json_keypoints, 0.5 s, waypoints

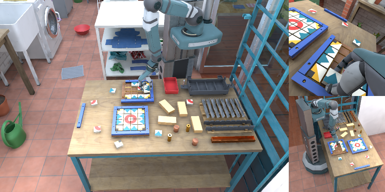R 175 -348 56, 33 13 -93, -26 -94 -22, 23, tips 15 20 124, 15 70 126, 6 45 65. Base. Camera 1234 -684 1067, -69 21 -70, 29 96 0
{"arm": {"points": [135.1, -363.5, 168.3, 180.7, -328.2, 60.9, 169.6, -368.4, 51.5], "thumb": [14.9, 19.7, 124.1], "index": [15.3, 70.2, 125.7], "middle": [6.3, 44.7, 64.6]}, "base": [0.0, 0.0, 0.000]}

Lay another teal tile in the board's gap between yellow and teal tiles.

{"arm": {"points": [134.2, -363.1, 152.7, 178.9, -336.2, 43.7, 171.5, -362.3, 37.8], "thumb": [15.1, 26.9, 123.1], "index": [16.1, 62.3, 124.3], "middle": [6.3, 44.8, 64.5]}}
